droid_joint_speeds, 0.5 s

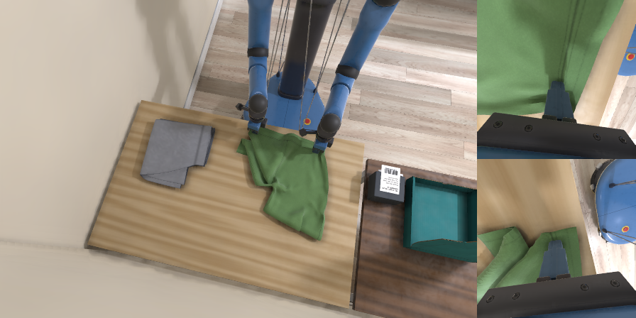R joints -12 5 107 -1 -107 -70, 464 -139 16, 7 0 -100, -99 15 -7, 0. L joints -10 8 103 -1 -104 93, 496 147 16, 12 0 -99, -99 11 -12, 0. Torso joints 632. Base. Camera 1038 -59 1280, -32 -9 -94, -23 97 -2

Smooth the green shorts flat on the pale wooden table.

[0.02, -0.06, 0.07, 0.01, 0.00, -0.19, 1.00, -0.02, -0.13, 0.16, 0.00, -0.08, 0.13, 1.00, 0.000, 0.000, 0.000, 0.000]
